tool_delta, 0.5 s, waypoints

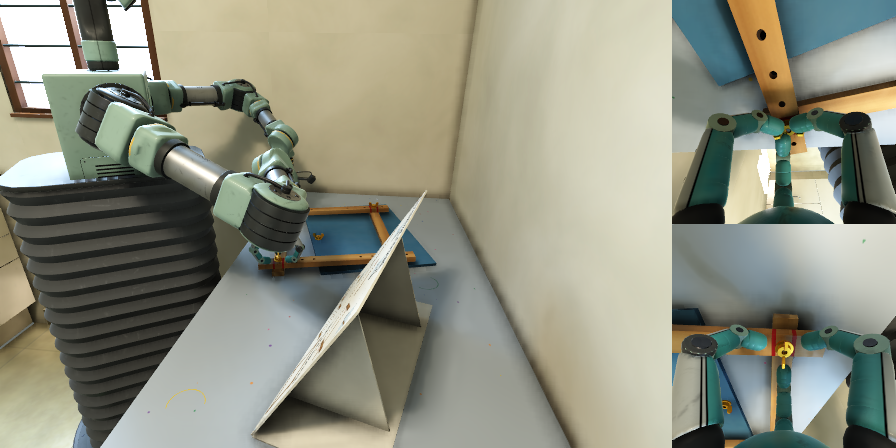R -139 469 831, 0 100 0, -93 0 37, 41, tips 0 -29 133, 25 14 133, -25 14 133. L -161 472 1174, 0 100 1, 35 0 -94, 10, tips 0 15 131, 8 -4 130, -12 -8 132. Base. Camera 500, 1 41 91, 100 -1 0

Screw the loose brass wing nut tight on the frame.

R502500500500500349501t500499500i500500501m500500500 L500500500500500499490t501492493i491496495m509516489 B500500500
